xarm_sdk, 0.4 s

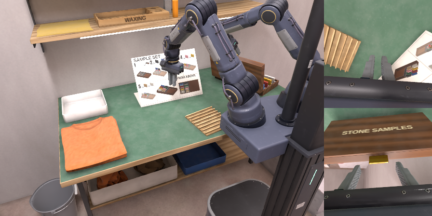R 518 -83 1103, 24 -67 -71, 94 34 -1, 75. L 428 347 1023, 1 0 -100, 87 50 1, 14. Base. Camera -627 793 1614, 79 -28 -55, -36 -93 -4
right.set_servo_cartesian([517.6, -83.3, 1102.5, -179.6, 45.0, 110.3])
right.set_gripper_position(578)
left.set_servo_cartesian([428.1, 346.6, 1022.9, 179.6, 0.0, 120.1])
left.set_gripper_position(105)
base.move(0.0, 0.0, 0.0)

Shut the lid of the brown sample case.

right.set_servo_cartesian([525.6, -102.9, 1080.1, -179.6, 44.9, 110.3])
left.set_servo_cartesian([428.2, 346.8, 1022.9, 179.6, 0.0, 120.1])
base.move(0.0, -0.2, 0.0)
